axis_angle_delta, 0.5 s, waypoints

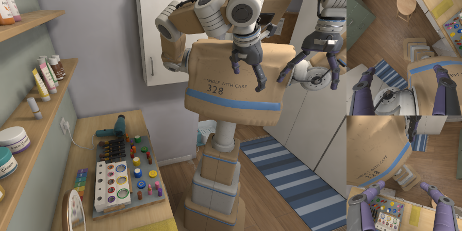R 263 56 1404, -50 15 -85, 64 73 -24, 79, tips 0 -52 146, 0 44 147. L 169 229 1387, 0 0 -100, 0 -100 0, 126, tips 0 75 146, 0 -74 147. Base. Camera 844 52 1620, -78 -32 -54, -38 93 -1

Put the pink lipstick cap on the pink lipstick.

right position: 1.5 -0.8 -4.1; rotation: -0.24 0.69 -0.69 46.9; gripper: 4.4; thumb: 0.0 1.7 0.0; index: 0.0 -1.9 0.0
left position: 0.0 0.0 0.0; rotation: 0.98 0.20 -0.02 0.1
base: 0.0 0.0 0.0
